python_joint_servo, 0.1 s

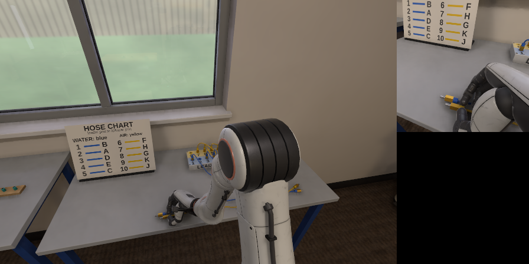R joints -5 21 141 124 39 -126, 511 188 3, -3 53 -85, 100 5 0, 0, tips 24 52 156, 26 79 158, 9 62 105, -15 57 93, -30 56 84. Torso joints 469. Base. Camera 28 141 774, 82 -15 -56, -18 -98 0
arm.servo_j([-0.086, 0.373, 2.462, 2.158, 0.679, -2.208])
arm.gripper.move(0.000)
arm.move_thumb(0.024, 0.052, 0.156)
arm.move_index(0.026, 0.079, 0.158)
arm.move_middle(0.009, 0.062, 0.105)
arm.move_ring(-0.015, 0.057, 0.093)
arm.move_little(-0.030, 0.056, 0.084)
torso.move(0.469)
base.move(0.000, 0.000, 0.000)

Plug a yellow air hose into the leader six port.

arm.servo_j([-0.087, 0.373, 2.462, 2.158, 0.678, -2.206])
arm.move_thumb(0.025, 0.057, 0.153)
arm.move_index(0.027, 0.073, 0.154)
arm.move_middle(0.009, 0.062, 0.102)
arm.move_ring(-0.015, 0.058, 0.091)
arm.move_little(-0.030, 0.056, 0.082)
